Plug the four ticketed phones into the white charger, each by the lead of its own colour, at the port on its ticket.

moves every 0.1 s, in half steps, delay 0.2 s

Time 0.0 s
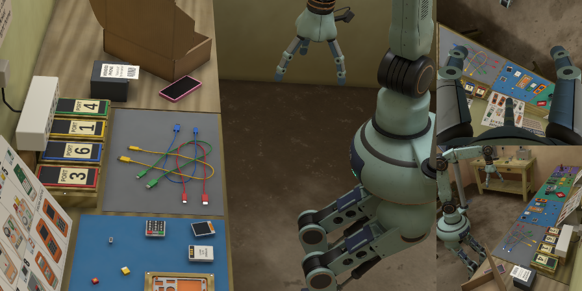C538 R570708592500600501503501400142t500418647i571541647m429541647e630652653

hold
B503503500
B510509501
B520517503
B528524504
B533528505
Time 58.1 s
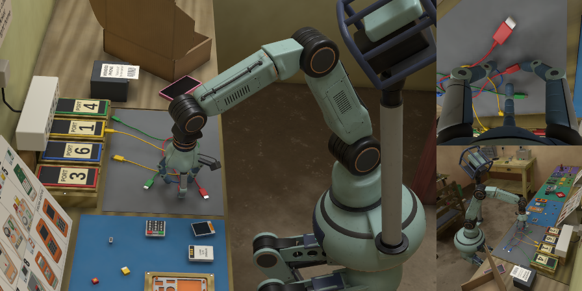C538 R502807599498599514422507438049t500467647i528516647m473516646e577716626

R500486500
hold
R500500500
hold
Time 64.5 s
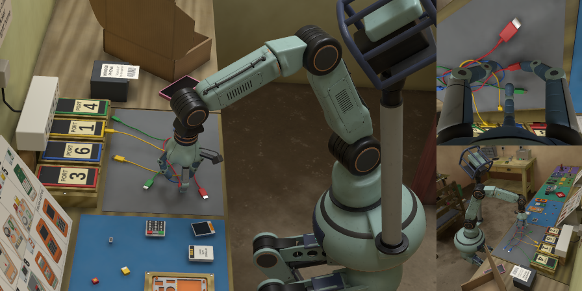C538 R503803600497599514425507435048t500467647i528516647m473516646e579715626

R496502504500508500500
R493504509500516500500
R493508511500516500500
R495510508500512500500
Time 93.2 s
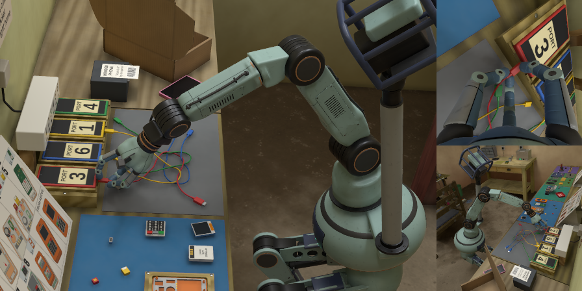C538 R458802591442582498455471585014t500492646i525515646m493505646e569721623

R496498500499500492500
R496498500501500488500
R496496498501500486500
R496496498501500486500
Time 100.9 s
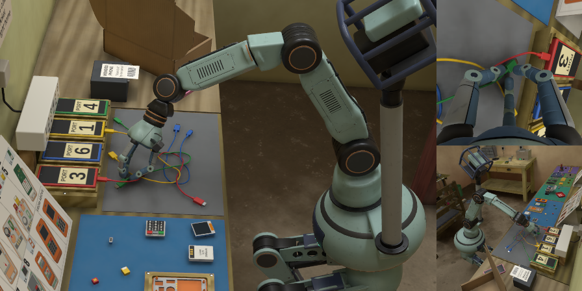C538 R468806603463582456408471525016t500484647i514508646m486508646e570719635

hold
Rt500499500
Rt500505500i496498500m504498500
hold
Rt500505500m504498500
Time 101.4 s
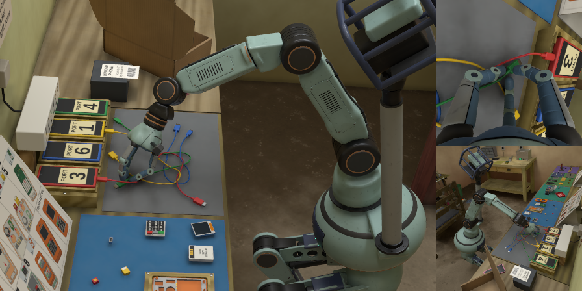C538 R468808603462582457408471526016t500484646i514508646m486508646e570719635

Rt500505500i496498500m504498500
Rt500505500i496498500m504498500
Rt500500499i496498500m500499500
Rt500504498i496498498m505497498
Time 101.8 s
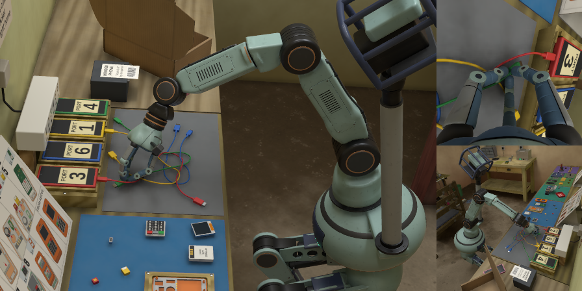C538 R468808603462582457408471526006t500490647i510506646m490506647e570719635

Rt500508496i492495495m509494495
R500502500
R500504500
hold
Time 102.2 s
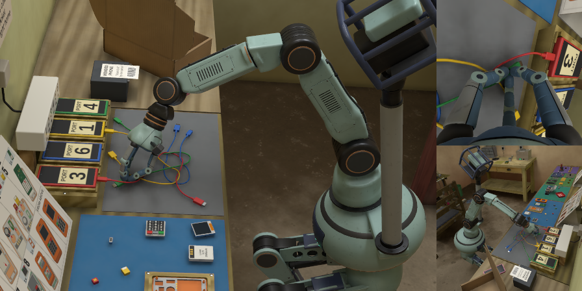C538 R468808603462582457408471526004t500491647i508505646m490505647e570719635

hold
hold
hold
hold
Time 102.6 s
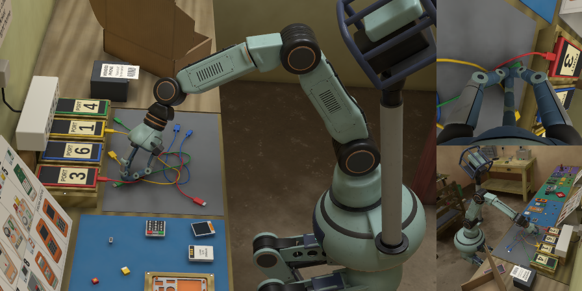C538 R468808603462582456408471526002t500492646i507504645m491505647e570719635

hold
R500498500
R500492502
R502482504
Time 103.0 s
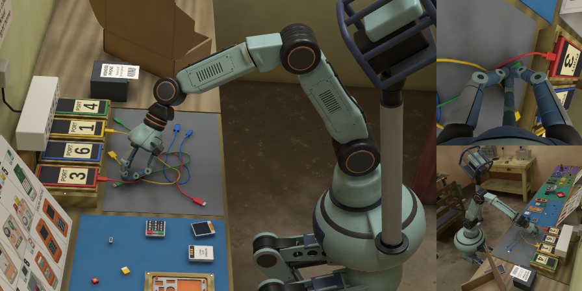C538 R468808603462582456408471526001t500492646i507504645m491505647e570720635

R504472504
R504460504i496497498
R504456504
R502462504
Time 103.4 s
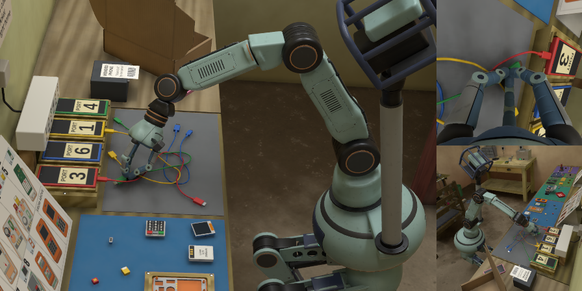C538 R468804604462582457408471526000t500492646i506504645m491505647e572718635

R502472502
R500486502
hold
R500500500
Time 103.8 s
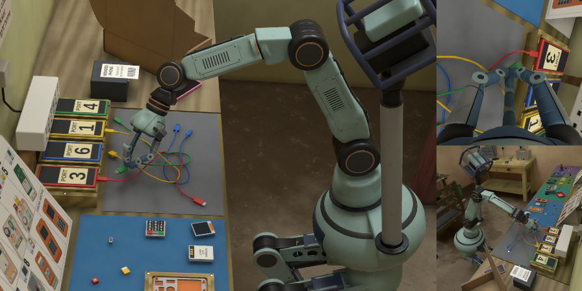C538 R469796604462582457408471526000t500492646i506504645m491505647e575716636

hold
hold
R504496496502498502500
R509494491504492504500
R519490484507484507500
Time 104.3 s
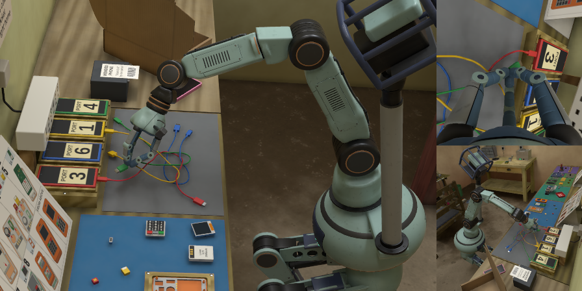C538 R469796605462582457408471526000t500492646i506504645m491505647e575716636

R524488478511474513500
R528490476517464515500
R528494474519458514500
R526498476519456510500
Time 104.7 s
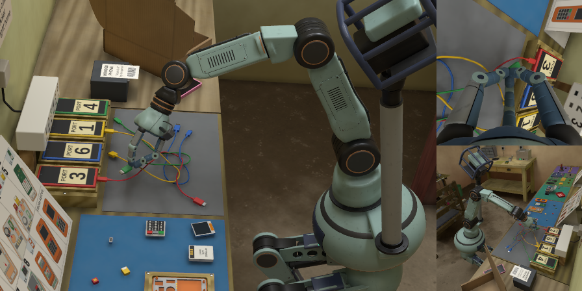C538 R473794601463582457407464513000t500492646i506504645m491505647e578714635

R524500478518456504500
R522502478518454500500
R520504478518452496500
R518506480517452493500
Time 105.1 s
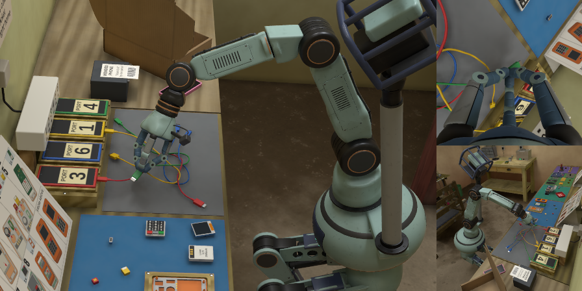C538 R479793596470585457412458477000t500492646i506504645m491505647e580714634

R519508482515452491500
R517512483511452487500
R515516483509452485500
R513522485507456485500
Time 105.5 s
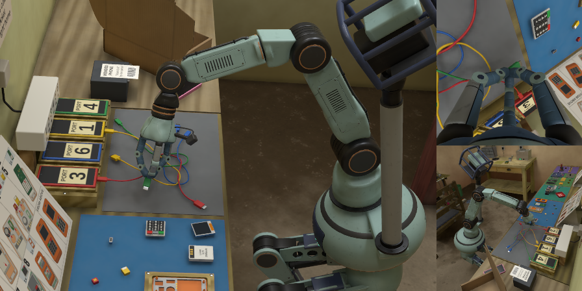C538 R484794592489592461426467442000t500492646i506504645m491505647e574717632

R513528487505460484500
R509532489503470486500
R505532492501482488500
R504526496
